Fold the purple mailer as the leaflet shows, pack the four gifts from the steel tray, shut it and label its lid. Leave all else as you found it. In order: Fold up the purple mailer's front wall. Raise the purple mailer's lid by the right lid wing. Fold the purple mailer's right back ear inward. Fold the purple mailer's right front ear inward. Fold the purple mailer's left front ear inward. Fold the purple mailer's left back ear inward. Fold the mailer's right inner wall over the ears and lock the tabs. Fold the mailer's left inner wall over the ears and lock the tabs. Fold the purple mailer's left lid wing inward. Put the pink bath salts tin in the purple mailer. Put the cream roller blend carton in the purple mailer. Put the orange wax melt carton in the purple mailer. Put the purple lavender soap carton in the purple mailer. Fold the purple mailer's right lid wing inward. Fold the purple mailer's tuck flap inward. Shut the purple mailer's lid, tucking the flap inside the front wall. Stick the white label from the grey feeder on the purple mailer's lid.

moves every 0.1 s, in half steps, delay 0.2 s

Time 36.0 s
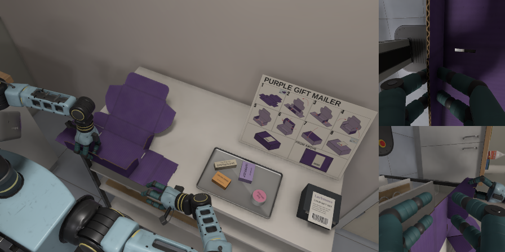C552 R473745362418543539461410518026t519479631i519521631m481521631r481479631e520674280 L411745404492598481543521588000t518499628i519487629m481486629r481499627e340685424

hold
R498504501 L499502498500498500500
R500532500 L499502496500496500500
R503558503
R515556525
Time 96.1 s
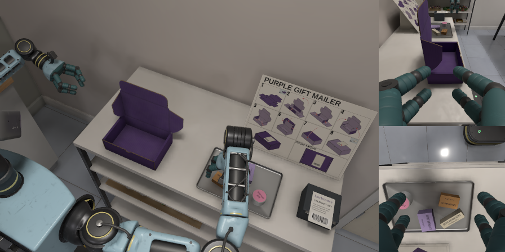C552 R538712363500600499410500543098t518443631i519557631m481557631r481444631e523673289 L401699451582542461457500410029t519523631i519477631m481477631r481523631e312693411

L498498499
hold
hold
hold
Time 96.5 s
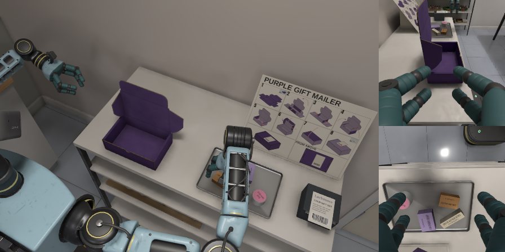C552 R538712363500600499410500543098t518443631i519557631m481557631r481444631e523673289 L400699451582542461457500410029t519523631i519477631m481477631r481523631e312693411

B500496500
B500485500
B500473500
B500469500
B500478500
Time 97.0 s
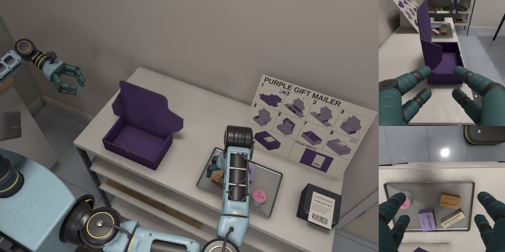C552 R539712362500600499410501543098t518443631i519557631m481557631r481444631e525673288 L401700450582542461457500410029t519523631i519477631m481477631r481523631e314693410

hold
hold
hold
hold
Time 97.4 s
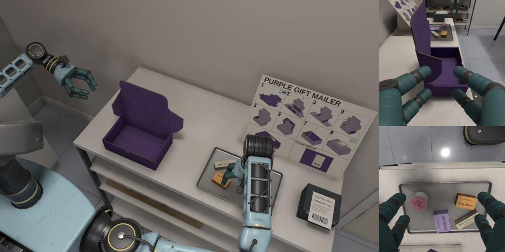C552 R551713356499600500410499543098t518443631i519557631m481557631r481444631e533673284 L413699445581543461457500410029t519523631i519477631m481477631r481523631e322693406

hold
hold
hold
hold
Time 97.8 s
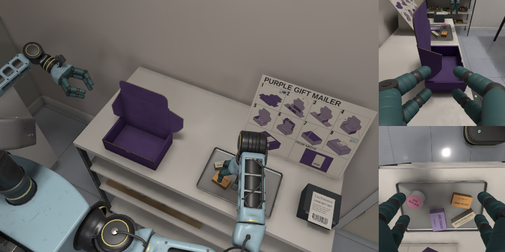C552 R548712358500600499410500543098t518443631i519557631m481557631r481444631e532673285 L410700446582542461457500410029t519523631i519477631m481477631r481523631e322693406

hold
hold
hold
R532530504500498500500t500505500i500496500m500496500r500504500
